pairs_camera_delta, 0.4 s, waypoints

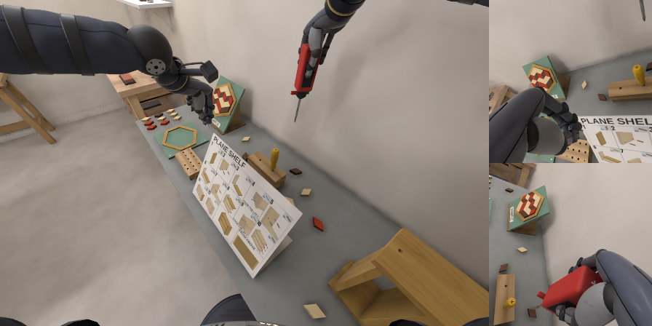R 163 -247 460, 0 68 73, -4 -73 68, 35, tips 16 24 123, 21 74 126, 4 74 126, -13 64 121, -28 68 109. L -112 -124 504, 0 68 73, -34 69 -64, 0, tips 15 -44 124, 24 -52 125, 6 -52 125, -10 -40 63, -21 -40 57. Base. Head 0 47. Camera 670, 0 -68 -73

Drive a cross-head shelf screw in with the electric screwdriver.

R: position x=+2 y=+0 z=-2 rotation rx=+0.1 ry=-0.1 rz=+0.0 grip=-15 thumb thumb_x=+6 thumb_y=+53 thumb_z=-31 index index_x=-1 index_y=-38 index_z=-16 middle middle_x=+0 middle_y=-22 middle_z=-8 ring ring_x=+0 ring_y=+1 ring_z=+0 little little_x=+0 little_y=+0 little_z=+0 | L: position x=+2 y=+1 z=-1 rotation rx=+0.0 ry=-0.1 rz=+0.1 thumb thumb_x=+0 thumb_y=-2 thumb_z=-1 index index_x=+0 index_y=+1 index_z=-1 middle middle_x=+0 middle_y=+1 middle_z=+0 ring ring_x=+0 ring_y=+0 ring_z=+0 little little_x=+1 little_y=+0 little_z=+1 | base forward=+0 left=+0 turn_left=-10.5
